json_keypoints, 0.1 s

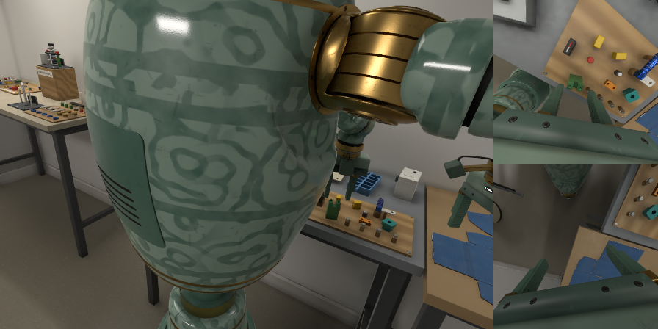R 325 -379 1017, -1 0 -100, 70 71 -1, 110. L 384 -73 951, 0 0 -100, 57 -82 0, 46. Base. Camera -289 -363 1332, 66 63 -42, 71 -70 7
{"right": {"points": [325.2, -378.4, 1136.9, 279.0, -425.0, 1017.3, 370.1, -332.3, 1016.6]}, "left": {"points": [384.9, -72.8, 1070.8, 403.3, -100.2, 950.8, 365.6, -46.3, 950.8]}, "base": [0.0, 0.0, 0.000]}

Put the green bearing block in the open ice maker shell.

{"right": {"points": [325.1, -378.2, 1137.0, 278.9, -424.8, 1017.4, 370.0, -332.1, 1016.7]}, "left": {"points": [384.3, -71.9, 1067.4, 402.7, -99.4, 947.4, 365.0, -45.4, 947.3]}, "base": [0.2, 0.1, 0.000]}
